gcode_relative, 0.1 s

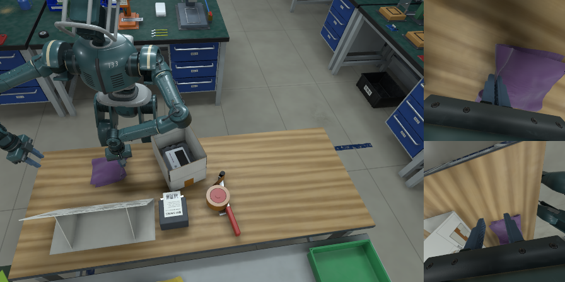R 461 -243 161, -5 33 -94, -99 -10 2, 37. L 390 79 44, 0 -2 -100, 29 -96 2, 3. Base. Camera 1103 461 1167, -61 4 -79, -1 100 5

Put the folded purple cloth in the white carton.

T2 G91 G1 X0.6 Y-1.0 Z6.3 A0.0 B0.0 C0.0 S0.0
